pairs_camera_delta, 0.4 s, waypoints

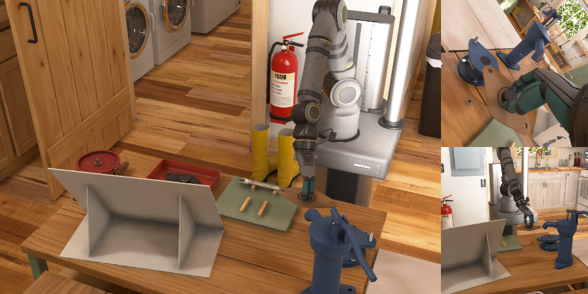R 238 125 1496, 2 85 53, -10 53 -84, 25, tips 13 20 104, 17 58 106, 3 57 105. Base. Camera 1035, -2 -85 -53

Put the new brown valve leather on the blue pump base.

position x=-1 y=+0 z=+0 grip=-15 thumb thumb_x=+2 thumb_y=+19 thumb_z=-5 index index_x=-1 index_y=-13 index_z=-3 middle middle_x=+1 middle_y=-6 middle_z=-2 | base forward=+0 left=+45 turn_left=+0.0
